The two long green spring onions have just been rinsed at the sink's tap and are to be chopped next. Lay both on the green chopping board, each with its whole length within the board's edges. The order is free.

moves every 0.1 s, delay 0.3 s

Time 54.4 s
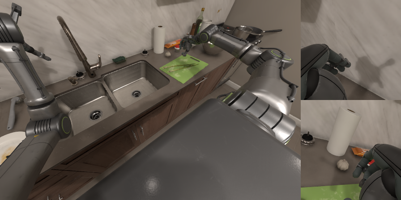C553 R562601450475595517485479597028t520524628i519587630m508552589r489548578l474546571e628563344 L362559359482582555598521502114t518513647i525376648m505376649r485375645l467377622e402594286

hold
hold
hold
hold
hold
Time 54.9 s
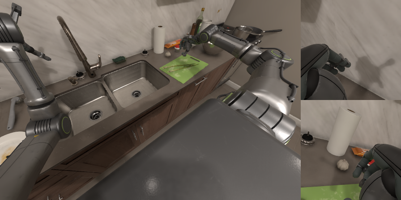C553 R562601450475595517485479597028t520524628i519587630m508552589r489548578l474546571e628563344 L362559359482582555598521502114t518513647i525376648m505376649r485375645l467377622e402594286

hold
hold
hold
hold
hold
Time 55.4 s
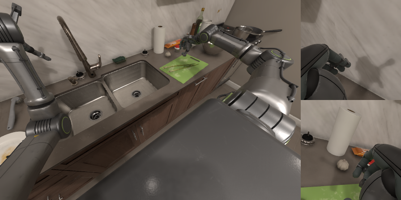C553 R562601450475595517485479597028t520524628i519587630m508552589r489548578l474546571e628563344 L362559359482582555598521502114t518513647i525376648m505376649r485375645l467377622e402594286

done
